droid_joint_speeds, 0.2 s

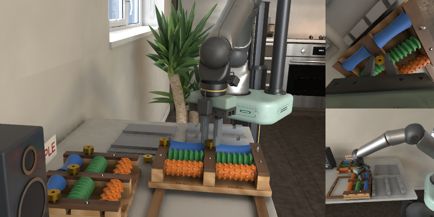R joints -34 50 -21 73 18 60 14, 630 242 94, 0 0 -100, 5 100 0, 24. Torso joints 479. Base. Camera 1411 676 409, -77 -58 -26, -61 80 2

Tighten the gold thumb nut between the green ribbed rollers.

[-0.23, 0.08, -0.41, 0.00, 0.34, 0.07, 1.83, 1.00, 0.000, 0.000, 0.000, 0.00]
